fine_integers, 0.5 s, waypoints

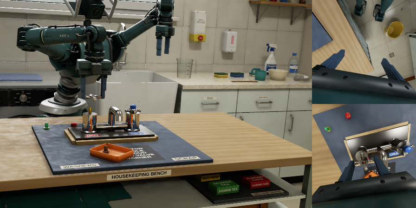R 352 -588 162, 0 1 -100, 77 64 0, 57. L 417 -9 277, 0 0 -100, 0 100 0, 110. Base. Camera 1015 -1974 458, -29 93 -20, 95 31 6
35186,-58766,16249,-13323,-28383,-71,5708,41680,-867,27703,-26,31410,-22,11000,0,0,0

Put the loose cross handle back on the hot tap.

34853,-59904,14285,-13318,-28377,12,4770,41681,-864,27709,-26,31408,-11,11000,-9,17,-2
